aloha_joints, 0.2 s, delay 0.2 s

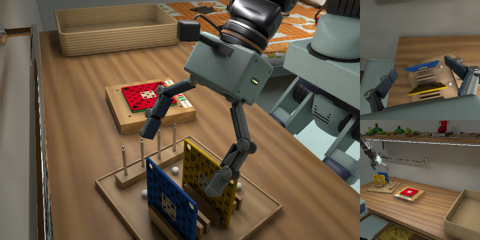R joints -30 26 -10 109 -9 10 19, 614 204 161, 56 12 -82, 21 -98 0, 138. Torso joints 312. Camera 763 489 459, -39 -72 -57, -89 46 3
[-0.517, 0.462, -0.168, 1.907, -0.164, 0.174, 0.336, 1.00, 0.312]

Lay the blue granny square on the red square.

[-0.547, 0.536, -0.202, 1.928, -0.160, 0.085, 0.362, 1.00, 0.312]
